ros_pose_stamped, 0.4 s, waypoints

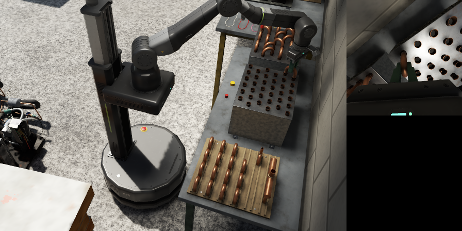R 732 238 245, 0 0 -100, -50 -86 0, 14. Base. Camera 601 -1128 1254, -23 64 -73, 94 33 0
pose: {position: {x: 0.7316, y: 0.2379, z: 0.2446}, orientation: {x: 0.965, y: -0.262, z: 0.000, w: 0.002}}
gripper: {position: 0.0138}
base: {forward: 0.0000, left: 0.0000, turn_left: 0.000}

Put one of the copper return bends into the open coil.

pose: {position: {x: 0.7322, y: 0.2378, z: 0.2258}, orientation: {x: 0.965, y: -0.262, z: 0.000, w: 0.002}}
gripper: {position: 0.0000}
base: {forward: -0.0002, left: -0.0001, turn_left: 0.000}
